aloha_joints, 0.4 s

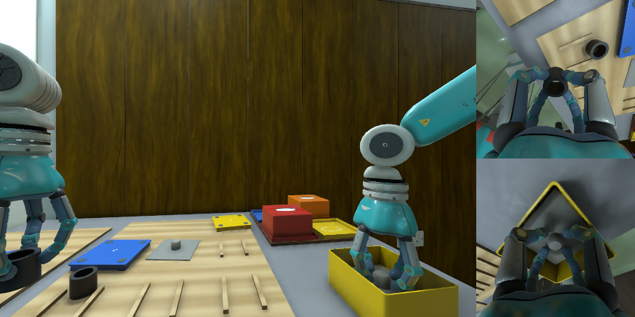R joints 108 56 -120 100 -68 53 43, 475 -241 49, -1 3 -100, -99 -14 1, 34, tips 0 -24 123, 23 0 123, 0 24 123, -24 0 123. L joints 105 75 -101 123 -78 70 93, 390 268 121, 1 -1 -100, 87 49 0, 32, tips 0 22 122, 22 0 122, 0 -23 122, -23 0 122. Torso joints 379. Base. Head 0 0. Camera 168 0 243, 100 0 0, 0 -100 0
[1.835, 1.315, -1.771, 2.152, -1.356, 1.217, 1.626, 0.25, 0.000, 0.022, 0.122, 0.022, 0.000, 0.122, 0.000, -0.023, 0.122, -0.023, 0.000, 0.122, 1.887, 0.969, -2.093, 1.748, -1.181, 0.925, 0.751, 0.27, 0.000, -0.024, 0.123, 0.023, 0.000, 0.123, 0.000, 0.024, 0.123, -0.024, 0.000, 0.123, 0.379, 0.000, 0.000, 0.000, 0.001, 0.002]

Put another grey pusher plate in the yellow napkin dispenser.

[1.864, 1.330, -1.747, 2.146, -1.313, 1.256, 1.611, 0.13, 0.000, 0.007, 0.115, 0.001, 0.001, 0.112, 0.000, 0.000, 0.110, -0.002, 0.001, 0.112, 1.979, 1.037, -2.047, 1.764, -1.113, 1.047, 0.715, 0.29, 0.000, -0.025, 0.123, 0.025, 0.000, 0.123, 0.000, 0.024, 0.123, -0.025, 0.000, 0.123, 0.379, 0.000, 0.000, 0.000, 0.002, 0.002]
